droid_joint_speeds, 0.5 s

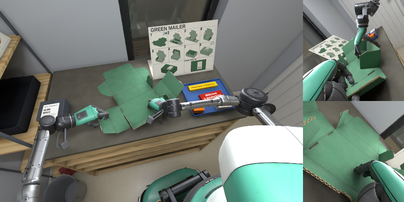R joints 78 27 -82 109 38 -82 70, 490 22 18, -1 -1 -100, 98 19 -1, 96, tips 16 -12 123, 21 104 125, 4 106 125, -12 107 121, -28 103 103. L joints 72 66 -70 77 145 -70 -87, 526 274 64, 7 -44 -90, -15 88 -44, 15, tips 17 -23 107, 18 -60 108, 6 -44 74, -10 -40 66, -22 -39 60. Torso joints 221. Base. Camera 174 176 679, 51 -21 -84, -38 -93 1

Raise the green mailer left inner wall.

[0.00, 0.00, 0.00, 0.00, 0.00, 0.00, 0.00, 0.00, 0.000, 0.000, 0.000, 0.000, 0.000, 0.000, 0.000, 0.000, 0.000, 0.000, 0.000, 0.000, 0.000, 0.000, 0.000, -0.01, 0.01, 0.01, -0.02, 0.00, -0.02, -0.01, 0.91, 0.001, -0.006, -0.002, 0.001, 0.011, -0.003, 0.000, 0.000, 0.000, 0.000, 0.000, 0.000, 0.000, 0.000, 0.000, 0.000, 0.000, 0.000, 0.000]
